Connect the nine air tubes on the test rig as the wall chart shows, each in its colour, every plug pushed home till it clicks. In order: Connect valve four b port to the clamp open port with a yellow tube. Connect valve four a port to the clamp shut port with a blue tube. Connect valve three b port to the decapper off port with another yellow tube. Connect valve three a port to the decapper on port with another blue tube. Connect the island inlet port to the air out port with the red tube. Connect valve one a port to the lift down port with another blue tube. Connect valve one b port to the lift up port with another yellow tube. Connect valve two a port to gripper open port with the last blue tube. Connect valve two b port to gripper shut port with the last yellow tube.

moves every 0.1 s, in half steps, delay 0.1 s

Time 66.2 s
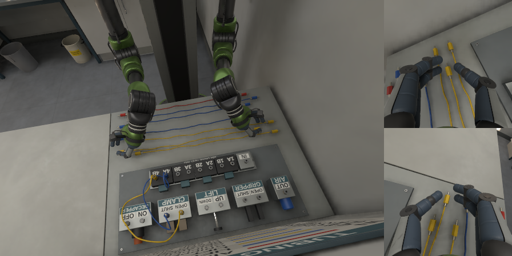C561 R415664319427567488458470586021t500481645i512518646m488519647e417636420 L555665342574567508483531406021t500520645i512482646m488481646e524636439

hold
hold
hold
R496508505500502500500 L500508504498498501500
R495520508 L501518509498496501500
R494534510501504502500 L500532512500494500500
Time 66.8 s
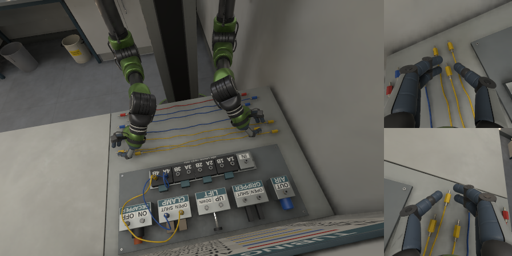C561 R415666320427567488459470586021t500481645i512518646m488519647e417636421 L555666343574567509484530406021t500520645i512482646m488481646e524636440

R496542509501504502500 L500542512500492500500
R498542508498504501500 L500544507
R497540507 L499542505
R498534504 L499534503
R499526503 L500526504
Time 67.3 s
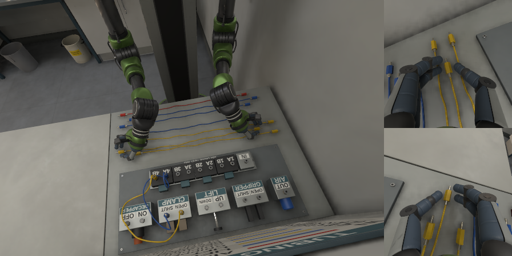C561 R414674321426566490461470587021t500481645i512518646m488519647e416636422 L555674344574567511487530406021t500520645i512482646m488481646e524636440

L499516503
Rt500498501
R499512505t500502501i500496500m500495500 Lt500497501i500505500m500505500
hold
Rt500502501i500496500m500495500 Lt500497501m500505500
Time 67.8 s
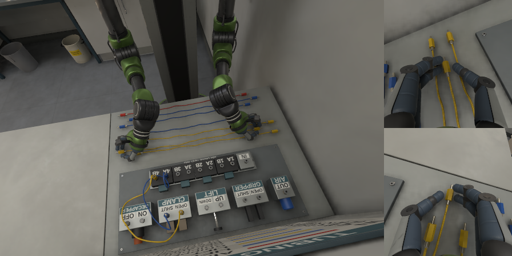C561 R414675320426566489461471587013t500486644i512516646m488516647e416636422 L555675343574567510487529405014t500516645i512485647m488484647e524636440

Rt500501502i500496501m500495500 Lt500496501i500505500m500505500
Rt500502501i500496500 Li500505500m500505500
Rt500502501i500495500m500494500 Lt500496500i500505500m500500499
Rt500504501i500494500m500494500 Lt500501500i500505500m500499500
Rt500499501i500495500m500499500 L502510508t500501500i500505500
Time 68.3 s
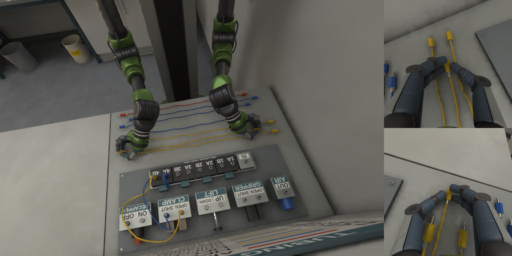C561 R414675321426566489461470587006t500489645i512510647m488514647e416636422 L555675343574567510487529405006t500512645i512491647m488486647e524636440

R498510504502502499500t500498500i500495500 Li500505500
Rt500508497i500495498m500492497 Li500505500
Rt500522489i500485492m500480492 Li500505500
Rt500534478i500476485m500470485 Li500501499m500501499
Rt500533476i500476484m500466481 Lt500486494i500511494m500513495
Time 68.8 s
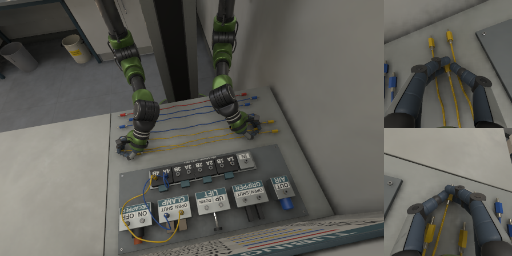C561 R414675321426566490461469587000t500495643i512501644m488514647e417636421 L555675343574567510487529405004t500512645i512496647m488486647e524636440

Rt500530477i500479486m500466482 Lt500472484i500522487m500524489
Lt500465475i500527482m500531483
Rt500528479 Lt500469477i500523484
Lt500472480
Li500518487
